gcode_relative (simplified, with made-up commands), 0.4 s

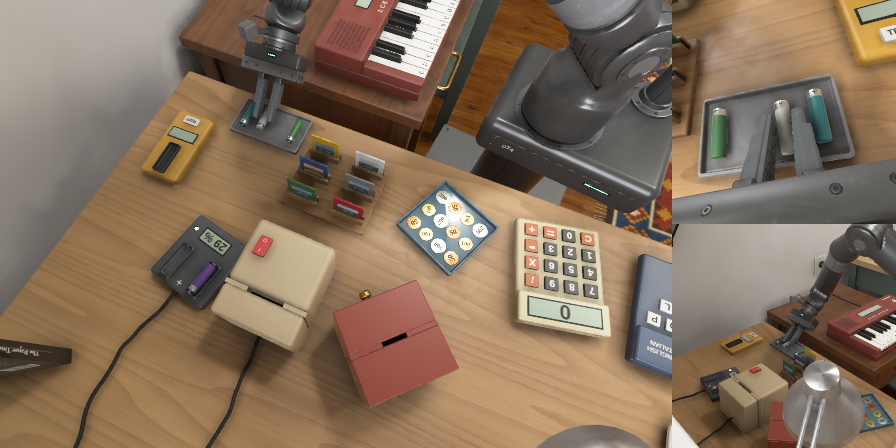R 351 -498 21, 75 14 -65, 18 -98 0, 17. Camera 703 -129 633, -34 -19 -92, -51 86 1

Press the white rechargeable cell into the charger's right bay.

G91 G1 X-0.5 Y0.1 Z2.1 A0.0 B0.0 C0.0 S0.0
